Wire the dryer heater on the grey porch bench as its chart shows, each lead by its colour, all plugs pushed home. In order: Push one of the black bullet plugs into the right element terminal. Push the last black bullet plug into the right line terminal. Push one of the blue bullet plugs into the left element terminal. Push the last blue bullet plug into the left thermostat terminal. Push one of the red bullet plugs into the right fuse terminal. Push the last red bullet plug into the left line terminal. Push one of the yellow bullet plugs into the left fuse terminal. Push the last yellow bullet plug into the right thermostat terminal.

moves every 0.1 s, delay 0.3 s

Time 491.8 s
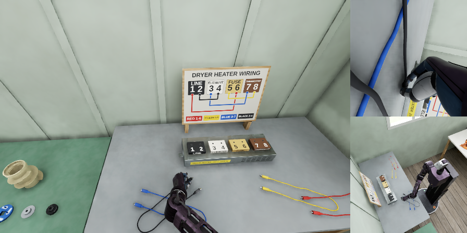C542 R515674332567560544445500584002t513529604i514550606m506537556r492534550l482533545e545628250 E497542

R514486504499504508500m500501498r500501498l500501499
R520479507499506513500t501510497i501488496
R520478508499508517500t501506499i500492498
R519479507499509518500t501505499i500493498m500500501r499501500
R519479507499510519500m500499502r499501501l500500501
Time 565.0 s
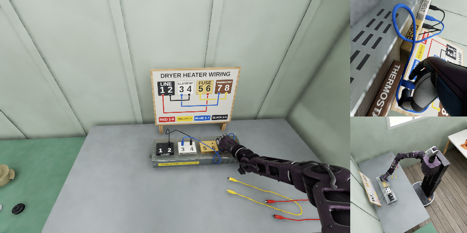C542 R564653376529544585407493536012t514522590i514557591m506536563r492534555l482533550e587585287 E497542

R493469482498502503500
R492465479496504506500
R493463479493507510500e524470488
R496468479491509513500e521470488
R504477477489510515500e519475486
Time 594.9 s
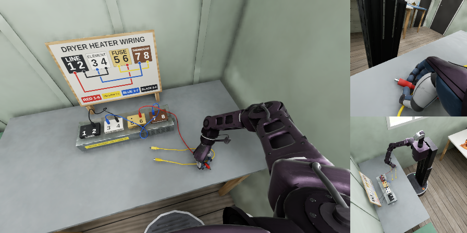C553 R535672311528591468424501435004t514526590i515549591m505537562r491534555l482533549e564582310 E485553

Rr500500498
Ri501493497m500500497r500500498l500500498
Rr500500498l500501498
R499497499
R500488499503501501500m500500498r500501498l500501498
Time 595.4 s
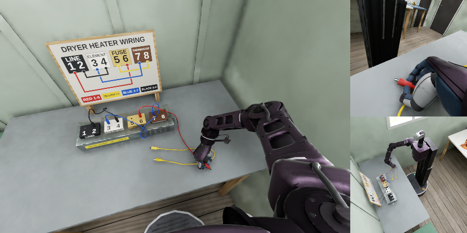C553 R535672311528591468424501435002t515528590i516548592m506537557r492534551l482533546e564582310 E485553

R500480499507503502500
R501476498511505503500
R501476497514506504500m500501499r500501499l500501499
R500477497516507504500
R500478497517508505500
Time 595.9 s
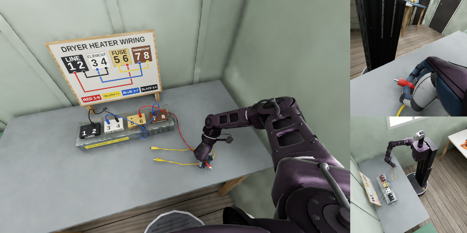C553 R535666311525593475421504438002t515527590i515548592m506537554r492535548l482535543e572575310 E485553

R500479497517508505500
R500480497515507505500e530484480
R499487498509504503500e518494486
hold
hold
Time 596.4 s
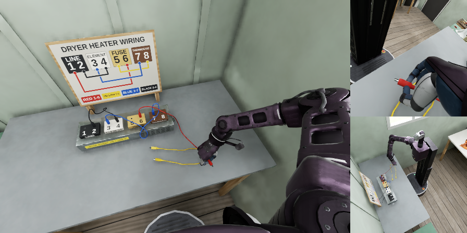C553 R535656311515599499414513451003t515528590i515548592m506538553r492536547l481536543e588563303 E485553

R498500500500500500500
hold
R499499499
B500501500
B500507500
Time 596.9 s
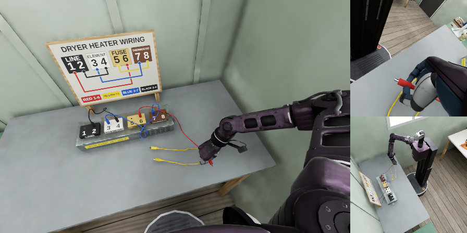C553 R535655311514599502413513453003t515528590i515548592m506538553r492536547l481536543e590563301 E485553

B500518500
B500532500
B500544501
B500554501
B499561501
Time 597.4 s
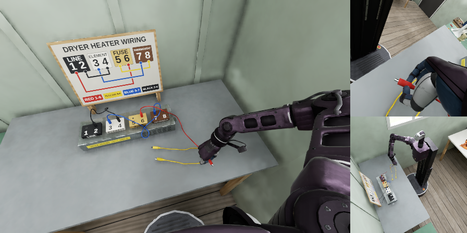C553 R534655310514599501413513452003t515527590i515548592m506538553r492536547l481536543e587563301 E485553

B499566500
B500566500
B500565500
B500560501
B500553501
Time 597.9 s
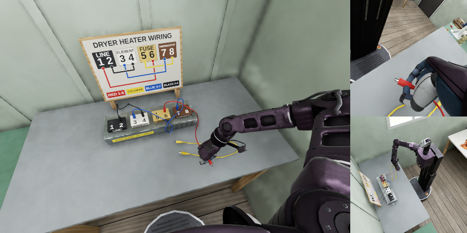C553 R535655311514599502413513452003t515527590i515548592m506538553r492536547l481536543e589563302 E485553

B500542501
B500530500
B500516500
hold
hold
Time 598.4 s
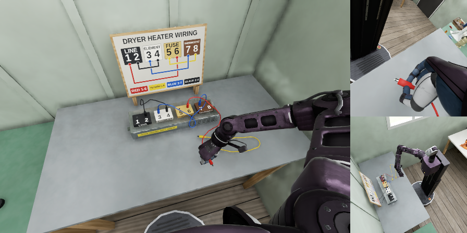C553 R536655311515599502413514453003t515527590i515548592m506538553r492536547l481536543e591563302 E485553

hold
hold
hold
R498499499
hold
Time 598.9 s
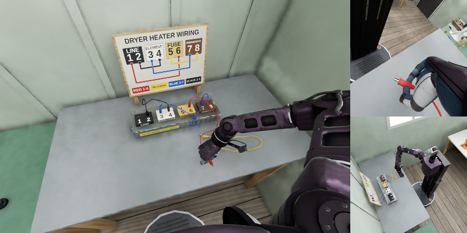C553 R535655311514599502413513453003t515527590i515548592m506538553r492536547l481536543e589563301 E485553

R498499501
R486494508503502501500
R472488517507503502500
R462484523513505503500
R459484524517507504500
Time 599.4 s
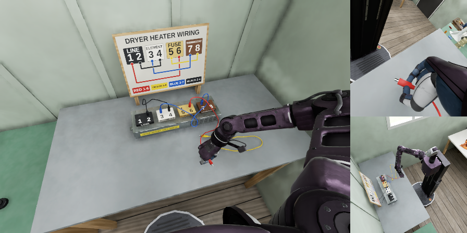C553 R533654312514599502413513453003t515527590i515548592m506538553r492536547l481536543e589563302 E485553

R459483524519509505500
R458483524519509506500
R458484524520508506500
R457485525520508506500
R457486525520509506500
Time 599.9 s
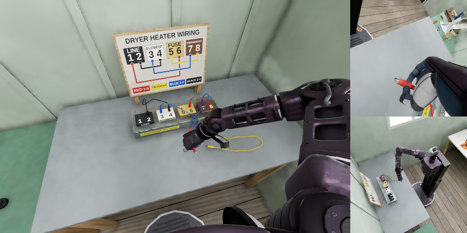C553 R514646324509596527407518468003t515527590i515548592m506538553r492536547l481536543e582560308 E485553

R457487526520509506500
R457488526520509506500
R457490527520509505500
R456491527520509505500
R457492527520509505500
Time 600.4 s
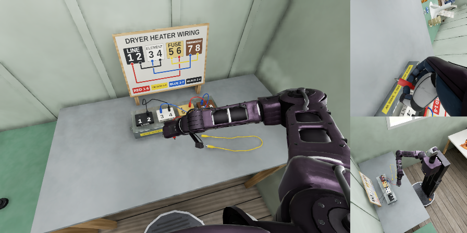C553 R493639338506583555402515487003t515527590i515548592m506538553r492536547l481536543e573572310 E485553

R457493527521509505500
R457495527521509505500e456527498
R457499528520509505500
R459504529519508505500
R466513527516507504500
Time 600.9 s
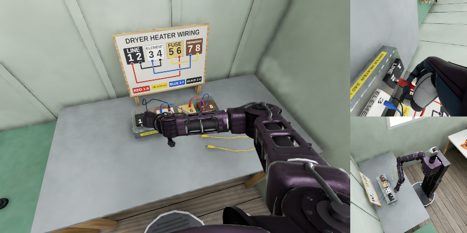C553 R472635352509562578400507506003t515527590i515548592m506538553r492536547l481536543e555586311 E485553

R474519524513505503500
R483520519508503501500
R489518514
R495511507
R498505502
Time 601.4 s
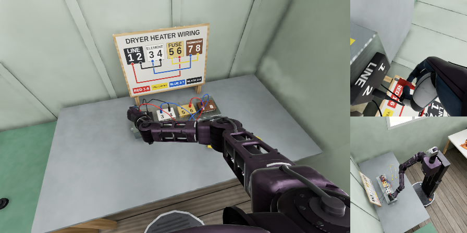C553 R457640365514543589401497516003t515527590i515548592m506538553r492536547l481536543e534597305 E485553

hold
hold
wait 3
R499502499501500499500
R498504498502500498500
R498506498
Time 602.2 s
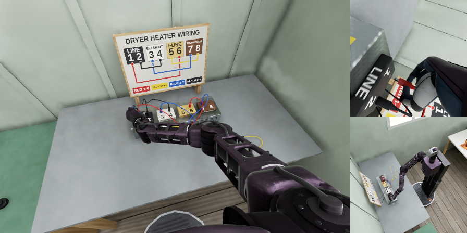C553 R455643367514542590401498517003t515527590i515548592m506538553r492536547l481536543e530597304 E485553

R499505499
R500505499
R500504499
hold
hold
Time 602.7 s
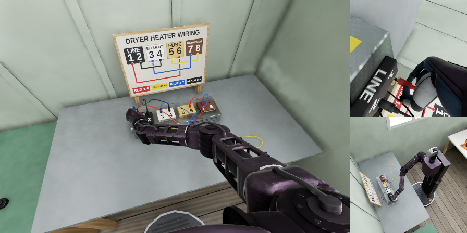C553 R455645367515540590401499517003t515527590i515548592m506538553r492536547l481536543e529599303 E485553

Ri502493495r500501499
hold
hold
R500502499
R500504499501500501500t501510496i501489494r500500501
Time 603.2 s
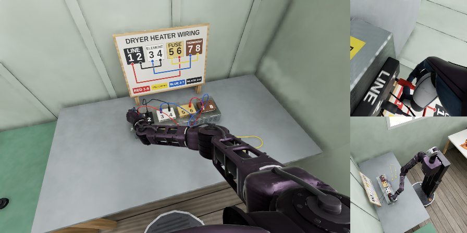C553 R455646367515540590401499517003t515527590i516548591m506538553r492536547l481536543e528599303 E485553

R501505499501500502500t502514493i502486491
R501506499500500502500
Rt503515493i503486491r499500500
hold
hold
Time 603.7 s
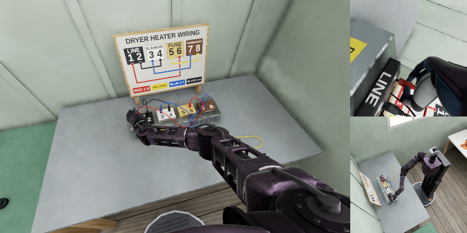C553 R455647367514540591401497516002t514528590i515547591m506538553r492536547l481536543e528600302 E485553

R501505500499500501500t504517492i504483489
R501507500t504517491i504483488
R501509500498500502500
R501511500498500502500r500500499
R501511500499500502500
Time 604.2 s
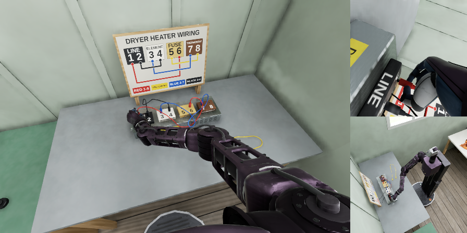C553 R455647368513540590401495517002t514528590i515548591m506538553r491536547l481536543e528600302 E485553

R501511500500500502500
R501509499
hold
Rt505517491i504483489
hold
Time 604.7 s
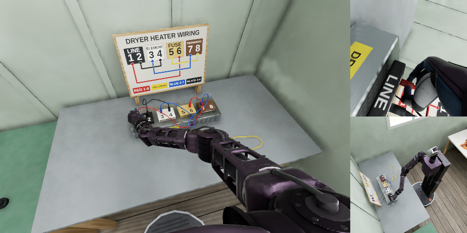C553 R455649368512542590402491516002t512529589i515548591m506538553r491536547l481536543e528601301 E485553

hold
R501504500499501497500
R500501500499501495500
R499500500499500494500e499494506
R499500500t504513493i503486491
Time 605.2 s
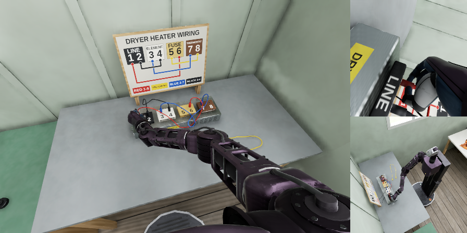C553 R455649368512542590402492517001t511529589i515548592m506538553r491536547l481536543e527601301 E485553

R499500500500500497500t501505498i501495498
R499500500500500499500t499499500i500501500
Rt499497500i500503500
Rt499496500i499505500
Rt500493501i499509499m500499504r500499504l500499503
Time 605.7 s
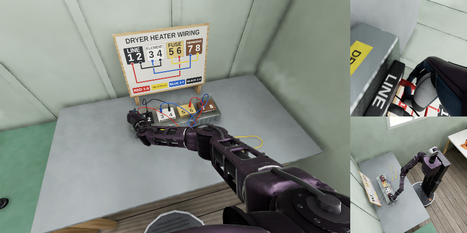C553 R455649367515542590401498517003t512528590i515548592m506538553r491536547l481536543e527599303 E485553

Rt502495501i499507500m500500505r500499503l501498504
Rt502499500i499503500m500500505r500498505l501497504
Rm500500505r500500503l501499503
Rt501501500i500499500r500501503l500500503
Rm500499503r500500502
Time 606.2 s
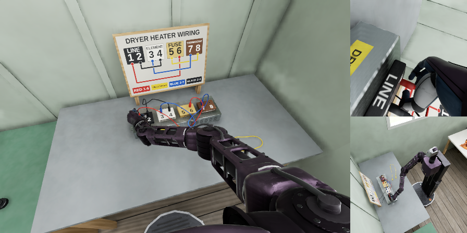C553 R455649367515542590401498517014t513521591i514557592m506538558r491535551l482533546e527599302 E485553

hold
Rl500500501
Rr500500501
R499495496
R498486490r500500501
R497476484499501501500r500499501
R496468479497503503500l501500500
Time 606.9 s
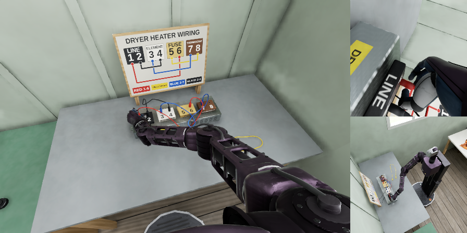C553 R455649367515542590401498517012t514522591i514557592m506536562r491534554l482533550e528599302 E485553

R498465478495506506500
R500466479492509510500e510496505
R508471482490511513500
R520480486490512513500
R531490490490512513500
